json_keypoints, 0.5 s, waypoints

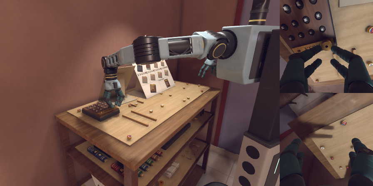R 487 -227 135, 15 0 -99, 0 100 0, 112, tips 19 -66 131, 19 66 131, -19 66 131, -19 -66 131. L 362 567 74, -14 -2 -99, 16 -99 0, 20, tips 18 18 131, 19 -18 131, -19 -19 131, -19 18 131. Base. Camera -429 790 418, 86 -40 -33, -43 -90 0
{"right": {"points": [468.6, -226.7, 253.3, 486.5, -292.8, 134.8, 486.8, -161.1, 134.5], "thumb": [18.6, -65.9, 131.1], "index": [18.6, 65.7, 131.2], "middle": [-18.6, 65.7, 131.2], "ring": [-18.6, -65.7, 131.2]}, "left": {"points": [379.2, 569.6, 193.2, 365.5, 547.3, 74.4, 359.2, 586.8, 74.4], "thumb": [18.3, 17.7, 131.0], "index": [18.6, -18.5, 131.0], "middle": [-18.6, -18.9, 130.8], "ring": [-18.6, 17.9, 130.9]}, "base": [0.0, 0.0, 0.000]}

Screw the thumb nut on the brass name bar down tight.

{"right": {"points": [468.8, -226.8, 253.2, 486.7, -292.9, 134.7, 487.0, -161.2, 134.4]}, "left": {"points": [379.2, 569.2, 193.6, 363.3, 556.0, 74.9, 361.0, 579.3, 74.9], "thumb": [18.3, 8.7, 131.1], "index": [18.6, -9.5, 131.0], "middle": [-18.6, -11.7, 130.8], "ring": [-18.6, 9.1, 130.9]}, "base": [-0.1, -0.2, 0.000]}
